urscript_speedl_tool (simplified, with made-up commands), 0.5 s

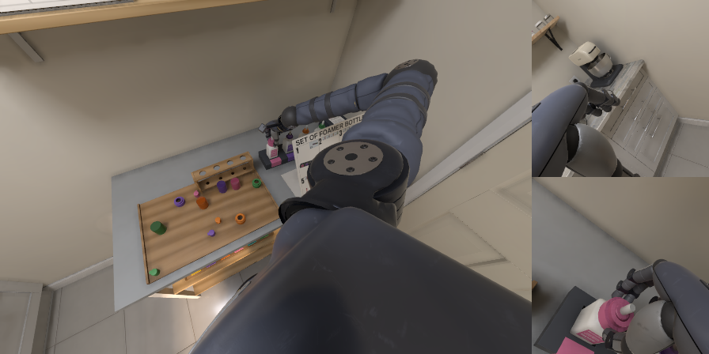R 31 574 601, 0 100 0, -41 0 91, 35, tips 15 24 124, 23 73 126, 6 74 125, -10 40 65, -21 40 58. L -553 316 -188, -33 94 10, 90 34 -26, 96, tips 15 12 123, 21 -106 124, 4 -106 125, -13 -107 122, -28 -104 102. Base. Head -54 55. Camera 702, 0 82 57, 100 0 0

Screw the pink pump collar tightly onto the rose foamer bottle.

right: speedl(in_tool([0.000, 0.000, 0.003, 0.00, -0.01, 1.55]), a=5)
right: rq_move(205)
right: set_thumb([0.001, 0.012, -0.006])
right: set_index([0.000, -0.014, -0.005])
right: set_middle([0.000, -0.015, -0.006])
right: set_ring([0.000, 0.000, -0.009])
right: set_little([0.001, 0.001, -0.005])
left: speedl(in_tool([0.000, 0.000, 0.000, 0.00, 0.00, 0.00]), a=5)
left: rq_move(0)
left: set_thumb([0.000, 0.000, 0.000])
left: set_index([0.000, 0.000, 0.000])
left: set_middle([0.000, 0.000, 0.000])
left: set_ring([0.000, 0.000, 0.000])
left: set_little([0.000, 0.000, 0.000])
set_base([0.000, 0.000, 0.000])
set_head([0.00, 0.00])
